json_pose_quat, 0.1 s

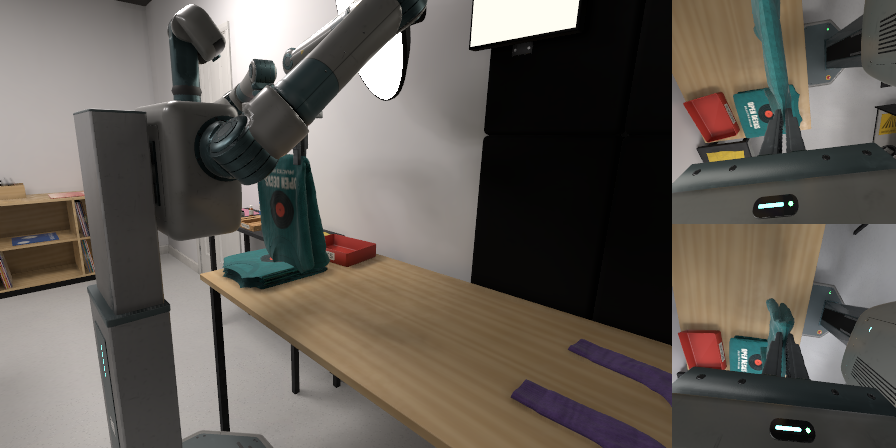R 349 -45 446, -1 0 -100, -100 0 1, 7. L 350 144 447, 0 1 -100, -100 0 0, 7. Base. Camera -284 -941 512, 64 74 -22, 76 -65 0
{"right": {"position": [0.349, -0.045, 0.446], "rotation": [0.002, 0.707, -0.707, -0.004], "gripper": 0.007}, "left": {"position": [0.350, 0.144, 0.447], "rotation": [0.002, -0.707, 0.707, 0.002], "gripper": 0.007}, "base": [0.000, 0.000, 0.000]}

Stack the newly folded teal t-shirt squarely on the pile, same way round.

{"right": {"position": [0.347, -0.040, 0.448], "rotation": [0.003, 0.707, -0.708, 0.000], "gripper": 0.005}, "left": {"position": [0.347, 0.150, 0.447], "rotation": [0.000, -0.706, 0.708, -0.002], "gripper": 0.000}, "base": [-0.020, 0.040, 0.000]}
